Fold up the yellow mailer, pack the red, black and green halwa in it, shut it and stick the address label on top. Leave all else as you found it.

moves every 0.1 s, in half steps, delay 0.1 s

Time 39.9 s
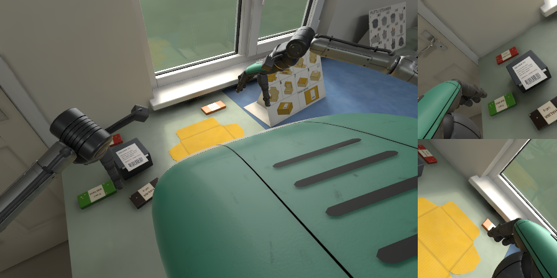C544 R534599398500600499431501572096t515488623i521606624m504606625r487607622l472604602e620558334 L438601327500600500569500428096t515512623i521394624m504394625r487393622l472396602e412577238

hold
B498498498
B494494493
B487489485
B481483477
B475477471
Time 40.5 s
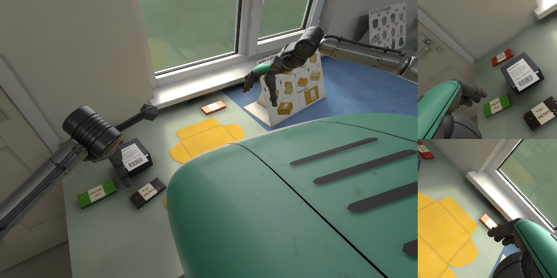C544 R545599398501600499433501575096t515488623i521606624m504606625r487607622l472604602e630558330 L447601330500600500566500425096t515512623i521394624m504394625r487393622l472396602e418577242

B469473465
B465470460
B462467456
R501498498 L501498498 B459465454
B458465453
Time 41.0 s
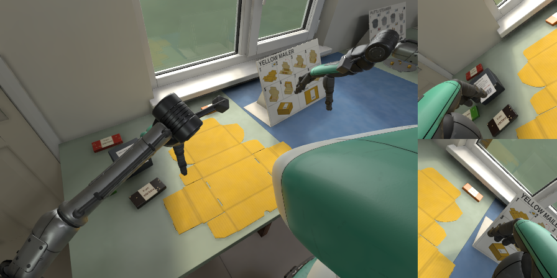C544 R592599392500600499445501584096t515488623i521606624m504606625r487607622l472604602e665558312 L484601339500600500554500416096t515512623i521394624m504394625r487393622l472396602e443577256

B459465453
B460466454
B462468457
B466471462
B471474467
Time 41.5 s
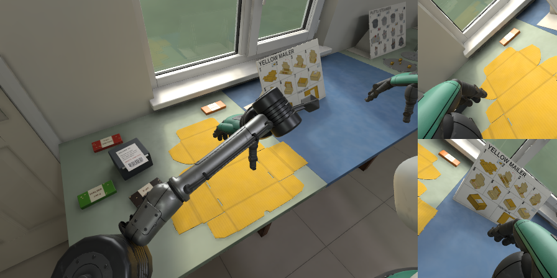C544 R640599377500600499459501591096t515488623i521606624m504606625r487607622l472604602e700558287 L526600342500600500540500409096t515512623i521394624m504394625r487393622l472396602e471577267

B477479473
B483485479
B489490487
hold
hold
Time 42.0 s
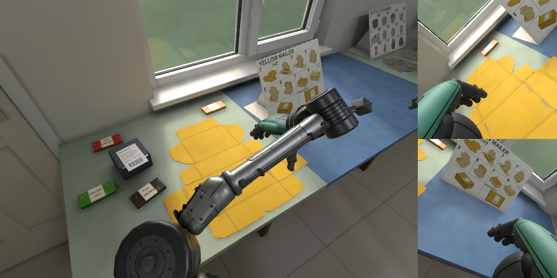C544 R659599369499600499465500594096t515488623i521606624m504606625r487607622l472604602e713558275 L543600341499600500534500406096t515512623i521394624m504394625r487393622l472396602e483577270

hold
hold
hold
hold
Re506516507
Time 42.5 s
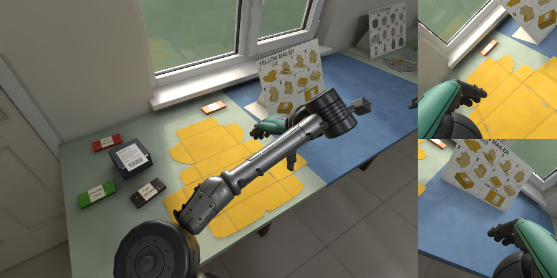C544 R659599369500600499465501594096t515488623i521606624m504606625r487607622l472604602e713558275 L542600341500600500534500406096t515512623i521394624m504394625r487393622l472396602e483577270

Re514542515
Re518560522
Re517562524
Re513556523
Re508550523
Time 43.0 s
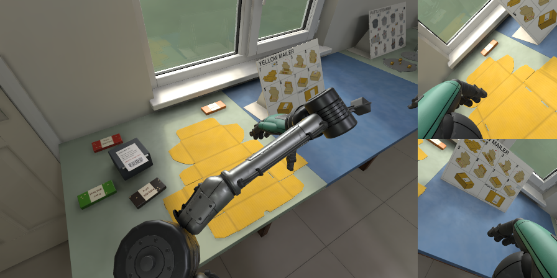C544 R659599369500600499465500594096t515488623i521606624m504606625r487607622l472604602e716571280 L542600342500600500534500406096t515512623i521394624m504394625r487393622l472396602e483577270

Re505544519
Re503536518
R500502500e500532516
Re500528515
Re499524513
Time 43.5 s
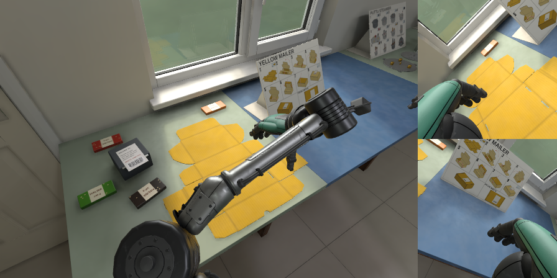C544 R659599369500600499465501594096t515488623i521606624m504606625r487607622l472604602e717580285 L542601341500600500535500406096t515512623i521394624m504394625r487393622l472396602e483577270

hold
hold
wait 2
Rm500499500
Ri498500500m500485500r500492501l500499501
Ri496500500m500453485r500462496l502480507
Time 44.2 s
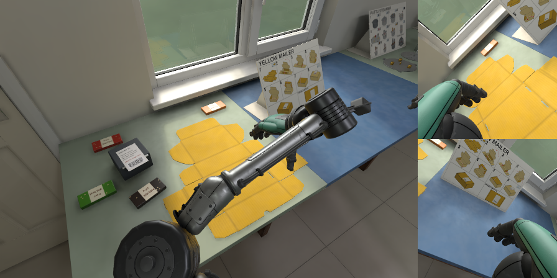C544 R659599369500600499465501594096t515488623i521606624m504603625r487605622l472604602e717582285 L542601341500600500535500406096t515512623i521394624m504394625r487393622l472396602e483577270

Ri495500500m501444465r502437471l505448499
Ri496500500m502456453r502445450l507437472
Rm502481463r502471450l505457452
Rr501494471
Rl500500480
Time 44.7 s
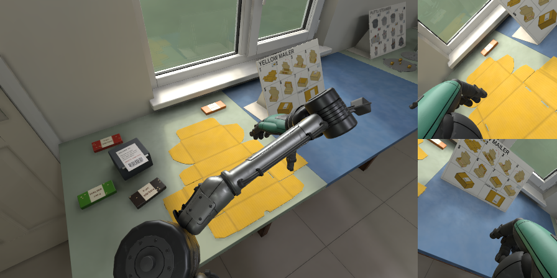C544 R659599369500600499465501594072t515488623i515605624m506544576r489540569l478538565e717582285 L542601341500600500535500406096t515512623i521394624m504394625r487393622l472396602e483577270

Rr501501497
R480508510501498502500t500505501i500490501m500500499l501500498 L485508504502502499500
R445524527503492503500t500511502i500484501 L461522515506506500500
R418536541507488504500t500511501i500484497 L438532523509510502500
R409540546508486506500t500511500i500487489 L432536525509512502500
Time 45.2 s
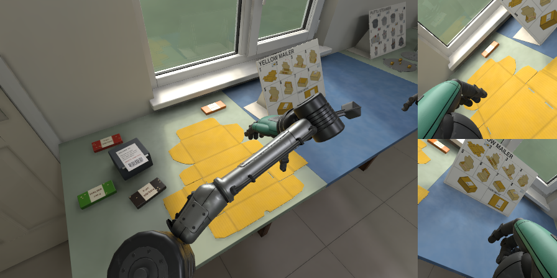C544 R649603374498600502460498592055t515497625i515590624m506544574r491541566l479539560e715583293 L535604344499600504531504405096t515512623i521394624m504394625r487393622l472396602e479580265

R409542546508486506500t500510495i501488483 L432536523509512502500
R411540545510486506500t500511488i501490486 L434534522509512502500
R411540545510486506500t501512483i501491493 L434534522511510501500
R411540545510486506500t501510486i500497498 L434536522511510501500
R411542545508486506500t500507495e454524560 L432536525511510501500
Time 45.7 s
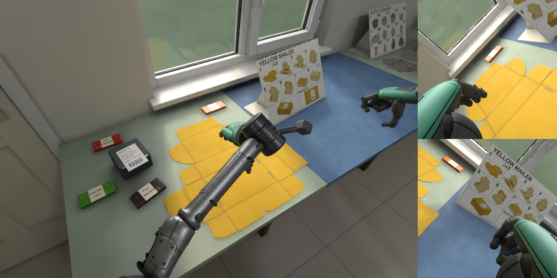C544 R625614386493599507449490586029t517515609i517574608m506544574r491541566l479539560e706590310 L518614351499599512520512403096t515512623i521394624m504394625r487393622l472396602e473588253

R411542547508488506500t499504500i501494498m500500499r500500499l500500499e451524557 L434534524510512499500
R411540547510488506500t500500499i500498500m500499500r499500500e445526557 L434534524511512501500
R411542545510486506500t500501498m500500501e443530551 L434536522509510502500
R411540547510486506500m500500501e440528547 L434536522509510502500
R411540547510486506500t500503499 L434534524511512501500
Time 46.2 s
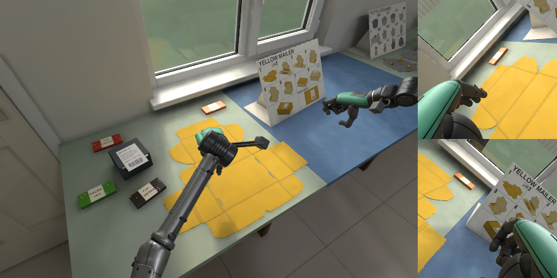C544 R602625398487598512440482578024t516518607i517572607m506543575r490540566l479539559e691597324 L500623358499598520510520402096t515512623i521394624m504394625r487393622l472396602e471592245

R411540547510486506500t500505499i500496499m500500498r500500499 L434536524511512501500
R411540547510488506500t500502500i500501500m500500499r501500500 L432534525511510501500
R413540547510488506500t500502499i500498499 L432534523511510501500
R413542547510486506500t500499500i499502501m500500501r500500501l500500501 L434534522511510501500e500506500
R413542547510486506500 L435536522509510502500
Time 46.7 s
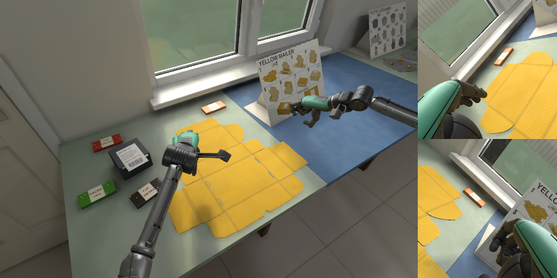C544 R578636410480597517432474568020t516522606i517571607m506544574r491540566l479539559e671604334 L483632365501596528500528404096t515512623i521394624m504394625r487393622l472396602e471595243

R411540547510488506500i500502501 L438536523509512502500
R417544546510488506500i500501500 L446544521508510500500
R428552540510488506500 L455550517508508500500
R446566531508492506500 L470560510
R466580520505496503500 L483566505502502501500
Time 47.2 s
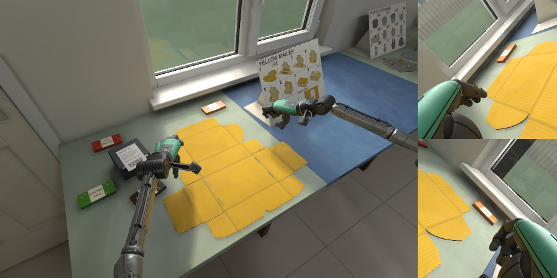C544 R558649421474594520426467559022t516521606i517573608m506544574r490540567l478539560e647610337 L470645370503594534492534406096t515512623i521394624m504394625r487393622l472396602e472600247

R486572510 L494554502
R497538505 L498528499
hold
hold
R502500499 L502498499
